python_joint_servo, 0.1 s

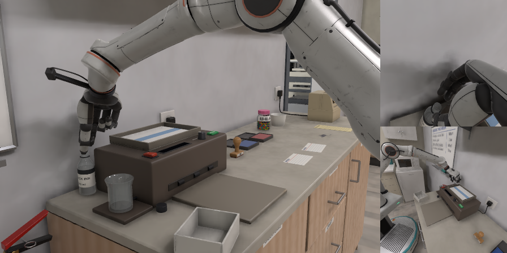R joints -44 37 71 -48 40 61, 685 539 153, 12 24 -96, 99 2 13, 40, tips 21 36 177, 33 97 178, 9 97 178, -14 57 94, -30 56 85. Torso joints 478. Camera -271 380 394, 97 -14 -21, -15 -99 -2
arm.servo_j([-0.776, 0.647, 1.247, -0.833, 0.698, 1.066])
arm.gripper.move(0.040)
arm.move_thumb(0.021, 0.036, 0.177)
arm.move_index(0.033, 0.097, 0.178)
arm.move_middle(0.009, 0.097, 0.178)
arm.move_ring(-0.014, 0.057, 0.094)
arm.move_little(-0.030, 0.056, 0.085)
torso.move(0.478)

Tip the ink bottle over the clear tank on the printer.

arm.servo_j([-0.780, 0.662, 1.252, -0.853, 0.679, 1.103])
arm.move_thumb(0.021, 0.035, 0.177)
